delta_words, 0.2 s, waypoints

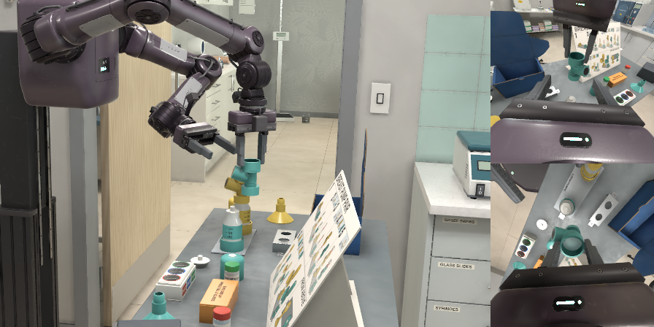R 24 360 1643, 0 100 0, 86 0 50, 47. L -54 358 1724, 72 31 -62, -65 0 -76, 82. Base. Camera 1471, 1 22 98, 100 -3 0

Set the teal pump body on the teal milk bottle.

R left 3 up 2 near 2 tipaway 0 close 5 L left 3 up 2 near 1 tipaway 0 B501502500
